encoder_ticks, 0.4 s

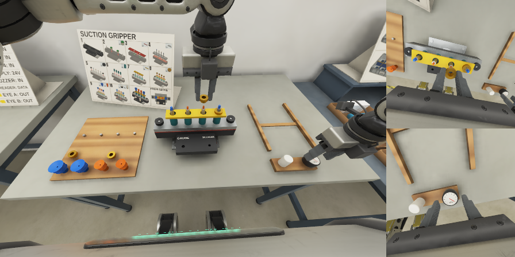R joints 118 104 -124 129 81 -89 27, 272 -403 59, 0 0 -100, 0 -100 0, 53. L joints 110 4 -98 84 110 -86 77, 415 -51 192, 0 0 -100, 0 -100 0, 24. Torso joints 388. Base. Head -3 52. Camera 115 -4 426, 61 -3 -79, -5 -100 0
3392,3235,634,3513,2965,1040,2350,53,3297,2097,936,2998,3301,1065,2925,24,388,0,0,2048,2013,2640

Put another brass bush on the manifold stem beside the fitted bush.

3392,3235,634,3513,2965,1040,2350,53,3283,2096,928,3006,3288,1080,2932,17,388,0,0,2048,2014,2640
